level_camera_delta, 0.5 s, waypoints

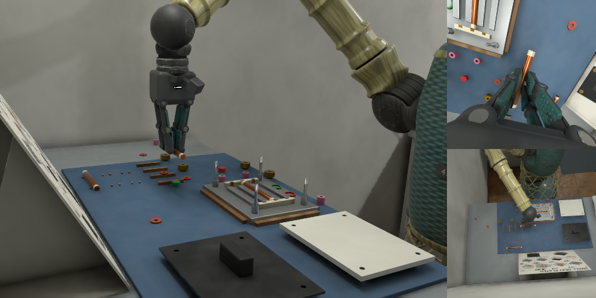R -99 230 949, 0 100 1, -89 0 -46, 11. Base. Camera 342, 1 24 97, 100 -3 0

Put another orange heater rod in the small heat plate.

R655500439500500499495
